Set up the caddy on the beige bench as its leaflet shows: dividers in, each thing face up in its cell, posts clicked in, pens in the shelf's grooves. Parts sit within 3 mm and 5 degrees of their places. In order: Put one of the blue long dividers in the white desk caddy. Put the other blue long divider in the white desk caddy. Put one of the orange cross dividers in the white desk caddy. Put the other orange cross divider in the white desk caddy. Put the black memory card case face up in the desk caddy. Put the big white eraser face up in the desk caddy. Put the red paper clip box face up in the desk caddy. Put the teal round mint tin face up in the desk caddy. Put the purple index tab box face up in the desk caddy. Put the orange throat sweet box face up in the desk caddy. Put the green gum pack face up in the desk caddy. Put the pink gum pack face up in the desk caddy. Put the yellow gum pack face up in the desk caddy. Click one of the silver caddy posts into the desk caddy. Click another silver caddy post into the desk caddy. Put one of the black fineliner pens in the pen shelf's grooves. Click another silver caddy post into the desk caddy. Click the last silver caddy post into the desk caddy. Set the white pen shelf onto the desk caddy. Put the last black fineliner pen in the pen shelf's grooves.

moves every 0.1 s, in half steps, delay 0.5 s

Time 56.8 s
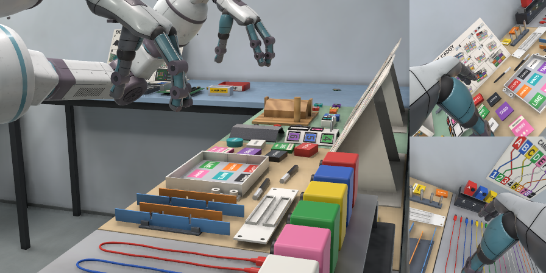C514 R477537472500600500578500437119t521486652i530630654m506630655e376504407 L523538621500600500422500563119t521514652i530370654m506370654e437561686

hold
R498500499 L500500497
R498500496 L499500494 B500501501
R496500492 L499500492 B500502502
R493500490500502500500 L500500487500502500500 B500504503
R491500486 L499500484 B500505504
R489500482500502500500 L498500479500502500500 B500506504
R485500476500502500500 L496500475500502500500 B499507505
R482500474 L496500469 B499508506
R482500471500502500500 L495500466500502500500 B499509508
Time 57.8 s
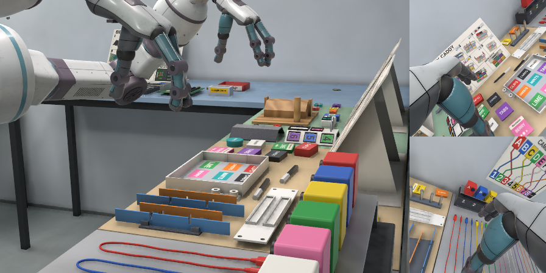C514 R477537472500600500578500437119t521486652i530630654m506630655e376504407 L523538621500600500422500563119t521514652i530370654m506370654e437561686

R480500467500504500500 L497500463500504500500 B500510508
R479500464499504502500e470498483 L497500460 B500511509
R477500460499504502500e467500480 L496500455500504500500 B499512510
R473500460500504500500e462504477 L494500451498504499500 B499512511
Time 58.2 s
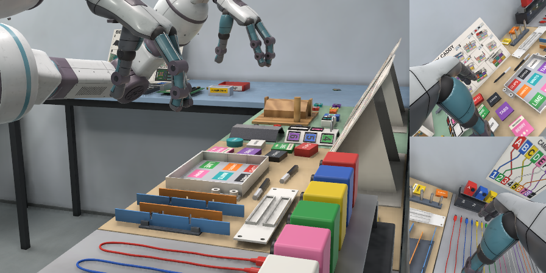C514 R477537472500600500578500437119t521486652i530630654m506630655e376505407 L523539621500600500422500563119t521514652i530370654m506370654e438560689

R469500457500504500500e459506475 L493500450498506499500 B499513511
R469500454500504500500e456502475 L492500447 B499514511
R470500450500506500500 L495500444499504502500 B499515512
R468500449500506500500 L496500442499504502500 B499516513
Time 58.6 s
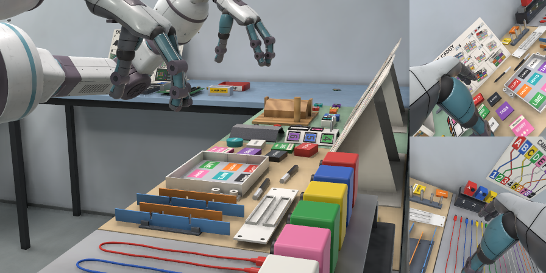C514 R477537472500600500578500437119t521486652i530630654m506630655e376506408 L523538622500600501422500563119t521514652i530370654m506370654e440558694

R467500448500506500500 L494500441500506500500 B499517513
R465500447 L492500437500506500500 B499517513
R463500445500504503500 L491500436498506499500 B499517514
R463500443500506503500e446506475 L492498434498506499500 B499517515
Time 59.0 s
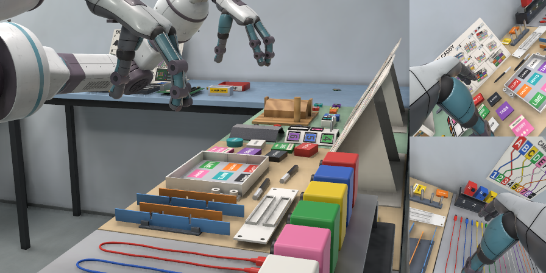C514 R477537473500600500578500438119t521486652i530630654m506630655e376507409 L523538622501600500422500563119t521514652i530370654m506370654e441555700

R464500441500506500500e445506477 L491500431500506500500 B499518515
R463500443500506500500e444510475 L492500434499506502500 B499519514
R461500441500506500500e444514475 L493500432499506502500 B499519515
R463500440500506500500e442512477 L493500432498506499500 B499518515
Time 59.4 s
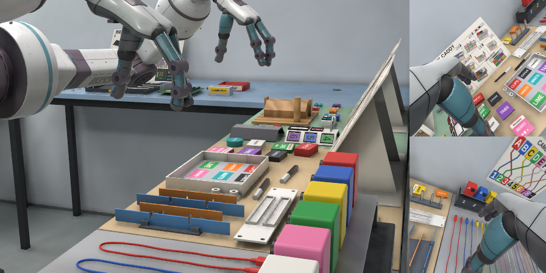C514 R477537473501600500578499437119t521486652i530630654m506630655e375509410 L523539622500600501422500563119t521514652i530370654m506370654e444551708

R461498439500506500500e441510479 L491500431498506499500 B499518515
R461500439499506502500e441510479 L490500430500506500500 B499518515
R461500441499506502500e441512479 L491500431500506500500 B498519515
R465500444500506500500e442510481 L493500432 B498518515
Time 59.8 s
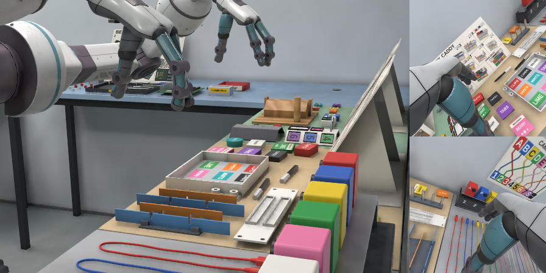C514 R477537473500600500578500438119t521486652i530630654m506630655e374511413 L523538622500600500422500563119t521514652i530370654m506370654e447545716

R465500444500506500500 L493500435498506499500 B499518514
R462498444500506500500 L491498436 B499517514
R463500443 L493498435500506500500 B499517514
R466502445500504500500 L494500438499506502500 B499517514
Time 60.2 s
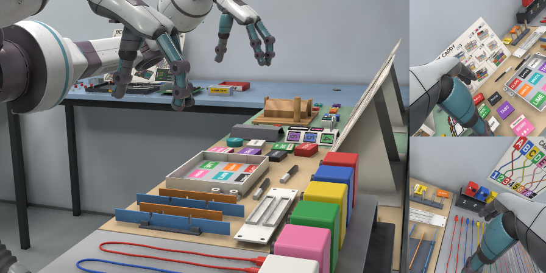C514 R477537473500600500578500438119t521486652i530630654m506630655e373514416 L523538623500600500422500563119t521514652i530370654m506370654e450539724

R467500448499506502500 L494500441499506502500 B499516513
R470500453499506502500e453506490 L495500444500504500500 B499515512
R472500454500504500500 L493500445498504499500 B499514512
R470502453500504500500 L492500447498504499500 B499514511
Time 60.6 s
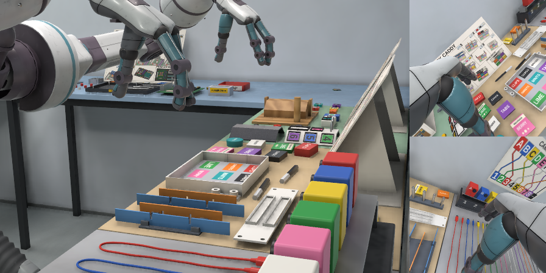C514 R478537474500600500578500438119t521486652i530630654m506630655e371516420 L523538624500600500422500562119t521514652i530370654m506370654e454532731

R472500457500504500500 L494500451500504500500e527484480 B499513511
R474500461500504500500 L496500455500504500500e527480478 B500513510
R477500463500504500500 L495502459500504500500e522480481 B500512509
R480502467 L496500462e518480483 B500511508
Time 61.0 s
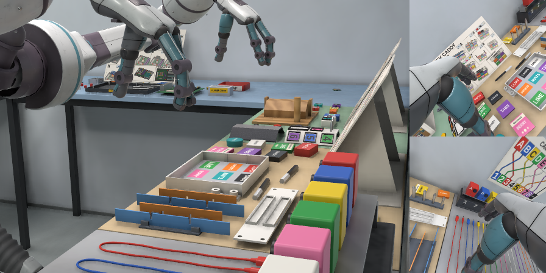C514 R478537475500600500578500438119t521486652i530630654m506630655e370519424 L523538624500600500422500562119t521514652i530370654m506370654e457526737

R480500470500504500500 L496500465500502500500e519486484 B499509507
R482500474 L496498469500504500500 B499508507
R485498476 L496498472 B499507506
R488500479499502502500 L497500478 B500506505
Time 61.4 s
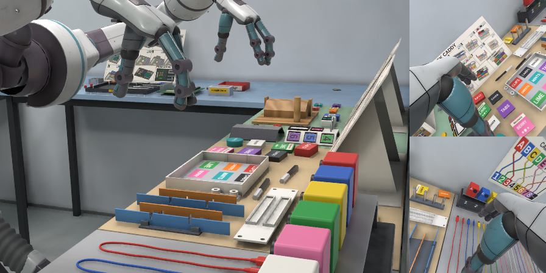C514 R478537475500600500579500438119t521486652i530630654m506630655e368521428 L523539624500600500422500562119t521514652i530370654m506370654e460521741

R492500484 L499500482 B500505504
R492502487500502500500 L501500486500502500500 B500504503
R494502491 L500500490 B500503502
R496500495
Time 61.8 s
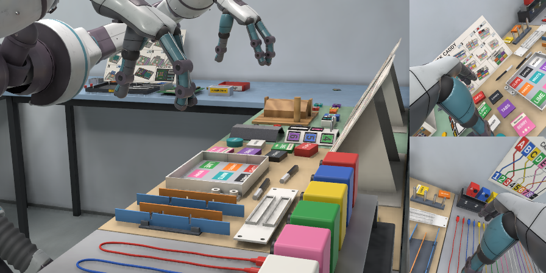C514 R478537475500600500578500438119t521486652i530630654m506630655e367523431 L523539625500600500422500562119t521514652i530370654m506370654e462518743

hold
L501500498
R500500500
hold
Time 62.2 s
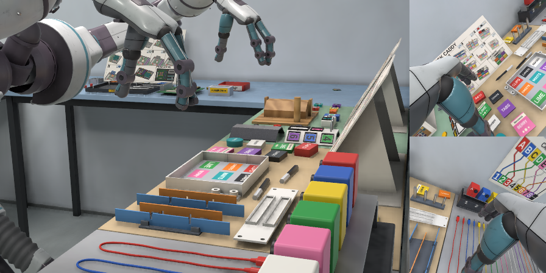C514 R479537475500600500579500438119t521486652i530630654m506630655e367524433 L523539625500600500421500562119t521514652i530370654m506370654e463516745

hold
R500508503500492500500t500503501i500497501m500497500 L504508511500504500500
R502518507500480500500t500506501i500494501m500493500 L509520522500508500500
R503532512500464500500t500509501i500491501m500490500 L517538540500516500500
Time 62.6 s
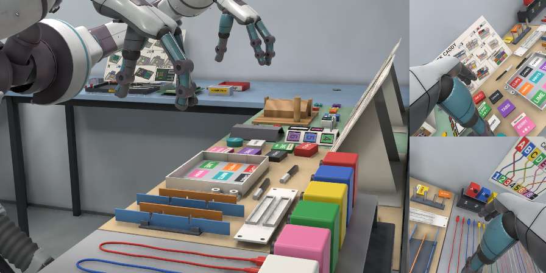C514 R479537475500600500579500438119t521486652i530630654m506630655e366524433 L523539625500600500422500562119t521514652i530370654m506370654e463515745

R502540517500450500500t500511501i500490500m500489500 L522552554500522500500
R503550520500440500500t500511500i500490500m500489500 L530566567500526500500
R503554522501434498500t500511500i500490500m500489500 L533572572500528500500
R504558521503432500500t500510500i500489500m500489500e461524499 L530574567502526501500
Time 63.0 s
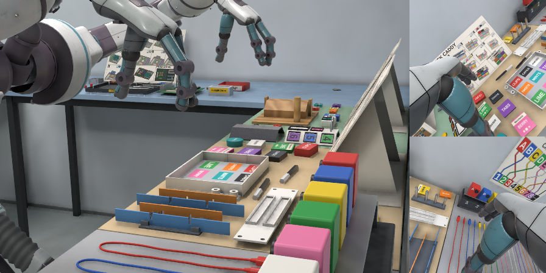C514 R479538475500600500581500441119t521488652i530628654m506629654e366524433 L524539626500600501423500563119t521514652i530370654m506370654e463516745

R504558521503432500500t500510500i500489500m500489500 L524568555502520501500
R504558521503432500500t500511500i500489500m500489500 L513556532500512500500
R504560521503430500500t500510500i500490500m500489500 L506542515500506500500
R504558521503430500500t500509500i500489500m500489500 L500524503
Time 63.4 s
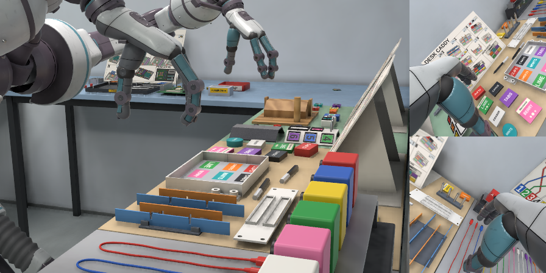C514 R479546479499600499596500473094t522501654i530615655m506615654e360529432 L529550637500600500434500575119t521514652i530370654m506370654e457524751

R504558521503432500500t500509500i500489500m500489500
R504560521503432500500t500509500i500489500m500488500e527518500 L501500498
R504560521500432500500t500509500i500489500m500488500e539516501
R506558522500432500500t500510500i500489500m500488500e546516502
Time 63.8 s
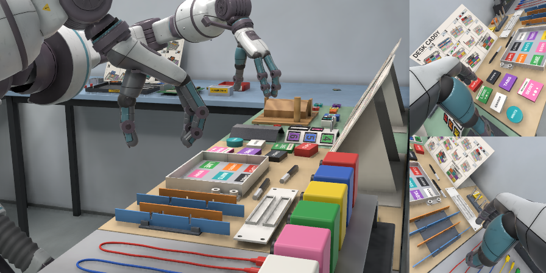C514 R480558484499600499598501521068t522513653i530602655m506602655e355534432 L533563646500600500443500582119t521514652i530370654m506370654e451531755

R505558524502434501500t500510500i500494500m500495500
R504562521502442501500t500511500i500494500m500495500
R504566515500454503500t500503499i500496499
R501556508499472502500t501510497i500489497m500493498
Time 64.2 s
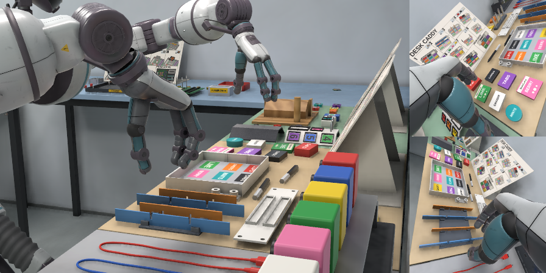C514 R481570488500600500577500564043t522524654i530588655m506588655e358538432 L533565646500600501444499583119t521514652i530370654m506370654e451532756

R500542503t500501500i500498500m500498500
R500522500500498500500t500502500i500499500m500499500
Rt500508498i500497499m500498499
Rt499500500i500502500m500501500
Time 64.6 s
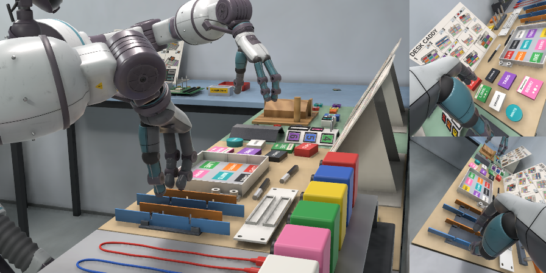C514 R482582493500600500543500590023t522536654i530579655m506579655e368543432 L533565647500600501444499583119t521514652i530370654m506370654e451532756

Rt500502500i500499500m500499500
Rt500505499i500497500m500498500
R498504499t500498501i500502501m500501501
R498512499
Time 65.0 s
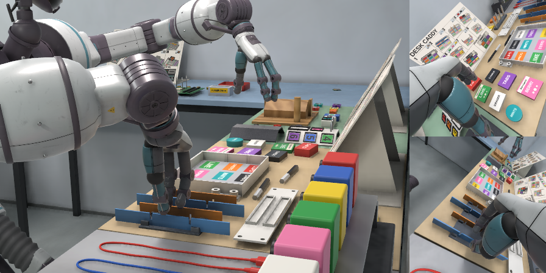C514 R482589493500600500535500594016t522539653i530574654m506575654e371546433 L533565646500600501444499583119t521514652i530370654m506370654e451532756

R498522499
R498528499e491502498
R498528499e491500498
R500520500
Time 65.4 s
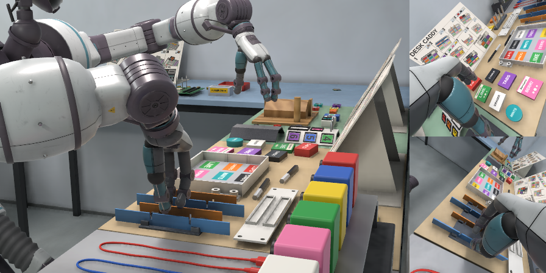C514 R482589493500600500535500594008t522544652i530572654m506574654e371546433 L533565647500600501444499583119t521514652i530370654m506370654e451532756

R502512501
R500506500
hold
hold
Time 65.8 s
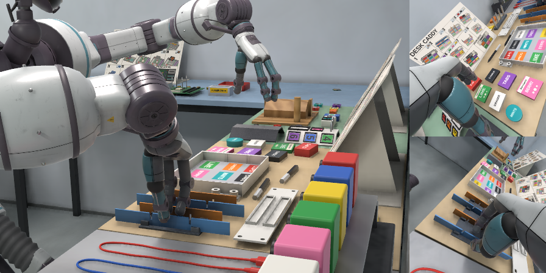C514 R481594493500600500535500594015t521540653i530576655m506576655e371547433 L533565646500600501444499583119t521514652i530370654m506370654e451532756

hold
hold
Rt500503500i500497500m500496500
Rt500505500i500495500m500494500
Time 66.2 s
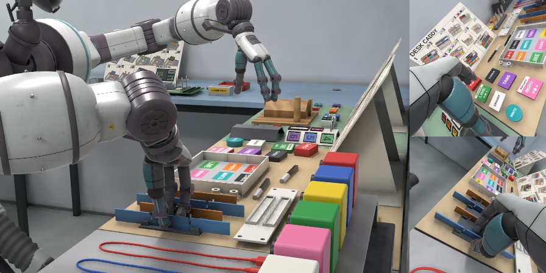C514 R482596493500600500535500594015t521540653i530576655m506576655e371547433 L533565647500600501444499583119t521514652i530370654m506370654e451532756

Ri500495500
Rt500504500i500494500m500494500
Rt500504500i500494500m500494500
Rt500504500i500494500
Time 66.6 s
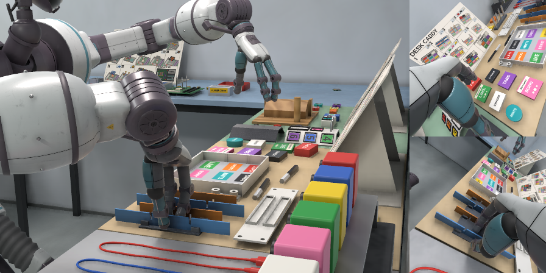C514 R482596493500600500535500594015t521540653i530576655m506576655e370547433 L533565647500600501444499583119t521514652i530370654m506370654e451532756

Rt500504500m500499499
Rt500502499i500497499m500497498
Rt501507497i500494497m500496497
Rt501512495i499491496m501493497
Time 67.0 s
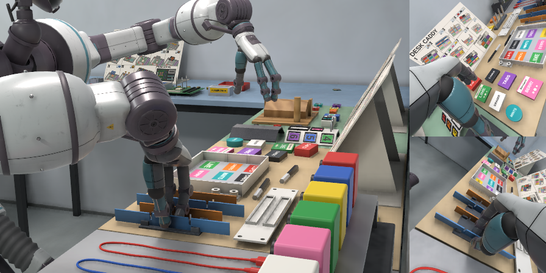C514 R482596493500600500535500594004t522545653i530570655m506569655e370547433 L533565647500600501444499583119t521514652i530370654m506370654e451532756

R500496500t501513495i499490496
R500484500t501512496
R500472500
R500460500
R503454510501506498500
